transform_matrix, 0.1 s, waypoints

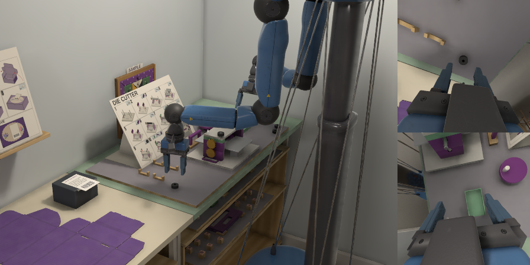R 374 -269 127, 0 50 -87, 100 0 0, 94. L 357 366 89, 0 0 -100, -97 -26 0, 51. Base. Camera -625 1845 1001, 47 -79 -39, -86 -52 1
right matrix: -0.005 1.000 -0.001 0.374 0.866 0.005 0.499 -0.269 0.499 0.001 -0.866 0.127; gripper: 0.094
left matrix: 0.260 -0.966 0.000 0.357 -0.966 -0.260 -0.001 0.366 0.001 0.001 -1.000 0.089; gripper: 0.051
base: 0.000 0.000 0.000

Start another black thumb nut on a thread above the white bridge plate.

right matrix: -0.005 1.000 -0.002 0.374 0.869 0.005 0.495 -0.269 0.495 0.001 -0.869 0.127
left matrix: 0.251 -0.968 0.000 0.358 -0.968 -0.251 -0.003 0.366 0.003 0.001 -1.000 0.055
